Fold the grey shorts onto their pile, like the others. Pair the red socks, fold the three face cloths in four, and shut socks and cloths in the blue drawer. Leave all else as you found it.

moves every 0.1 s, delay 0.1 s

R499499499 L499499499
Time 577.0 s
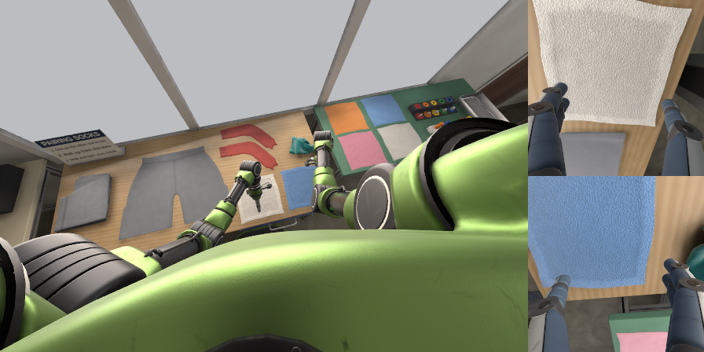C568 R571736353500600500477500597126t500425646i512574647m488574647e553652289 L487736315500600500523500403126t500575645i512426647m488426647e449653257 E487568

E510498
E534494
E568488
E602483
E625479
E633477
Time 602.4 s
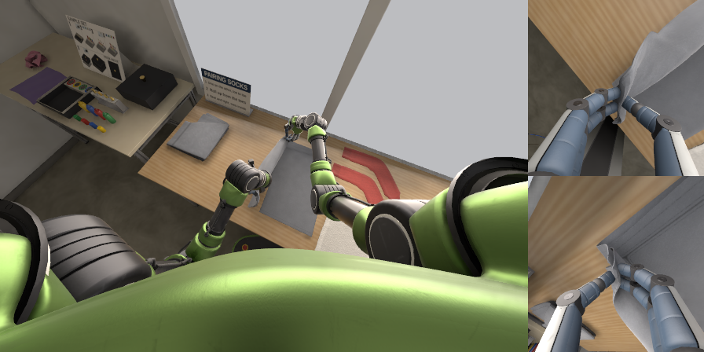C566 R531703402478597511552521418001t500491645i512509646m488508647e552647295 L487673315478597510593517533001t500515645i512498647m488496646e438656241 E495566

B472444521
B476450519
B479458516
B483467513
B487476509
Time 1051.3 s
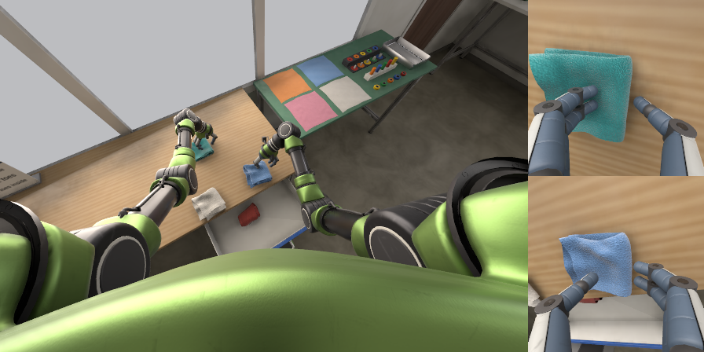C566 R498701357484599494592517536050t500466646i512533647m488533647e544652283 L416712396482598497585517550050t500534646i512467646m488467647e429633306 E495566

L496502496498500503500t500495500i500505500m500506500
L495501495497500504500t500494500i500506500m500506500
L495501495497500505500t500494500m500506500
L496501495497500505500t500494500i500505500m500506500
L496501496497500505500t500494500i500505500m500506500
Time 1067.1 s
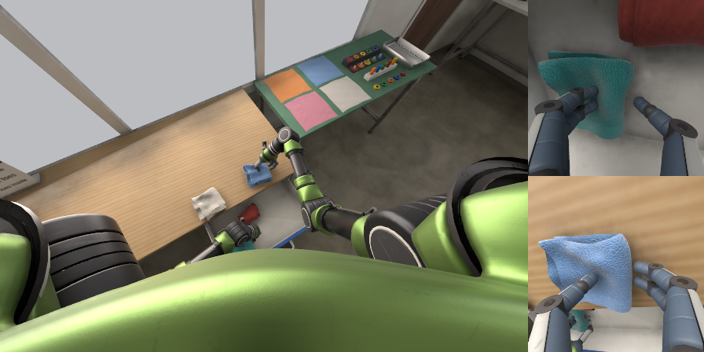C566 R499710357483598493591518536050t500466646i512533647m488533647e544652283 L477740270484597484588521543049t500534645i512468647m488468647e411648219 E495566

R500504499 L498473502i500500501
R500504499 L496464503i500499500
R501504499 L494461503
L494470502
L497483501
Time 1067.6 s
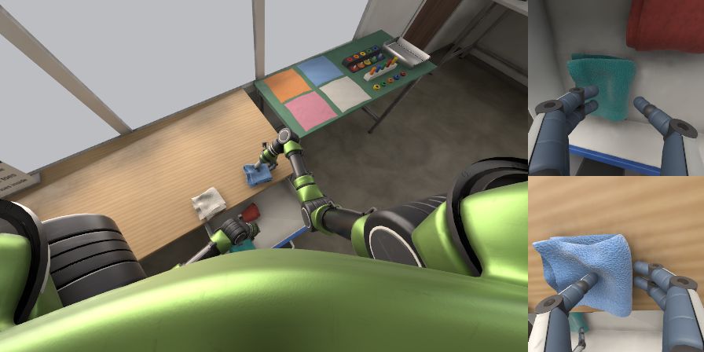C566 R499712357483598493591518536050t500466646i512533647m488533647e544652283 L476728271484597484588521543049t500534645i512468647m488468647e410646216 E495566

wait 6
R500499498
hold
hold
hold
hold
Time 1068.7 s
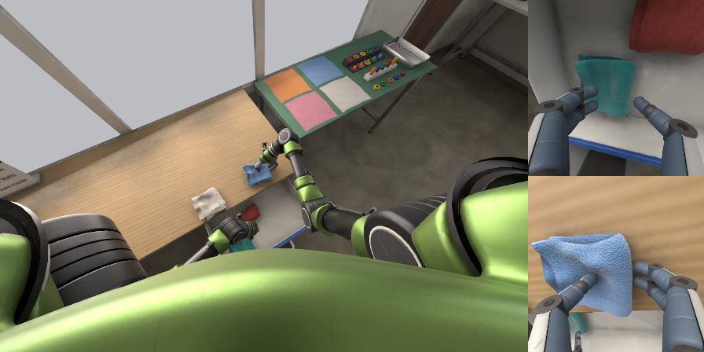C566 R499712357483598493591518536050t500466646i512533647m488533647e544652283 L475725272484597484588521543049t500534645i512468647m488468647e410645214 E495566

R500501499
R500502499
R500502499
R500502499
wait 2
R500501499
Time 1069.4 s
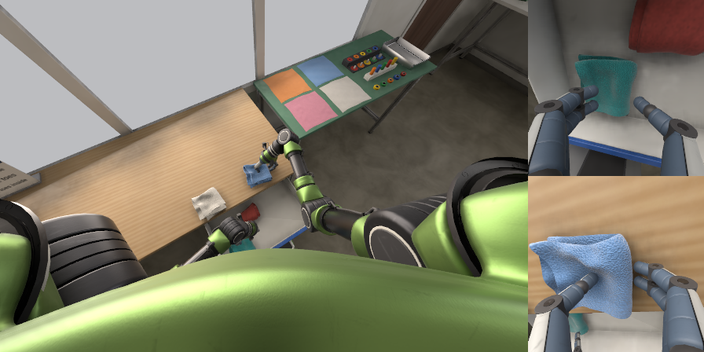C566 R499712357483598493591518536050t500466645i512533647m488533647e544652284 L475725272484597484588521543049t500534645i512468647m488468647e410645214 E495566

hold
R500502499m500501500
Rt500499500
hold
Ri500501500
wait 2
R499501498500500501500t500505500i500496500m500496500
R497501498499500502500
R496501497499500503500t500505500i500495500m500495500
R495501497498500505500t500505500i500496500m500496500
R495500497498500505500t500505500i500496500m500496500
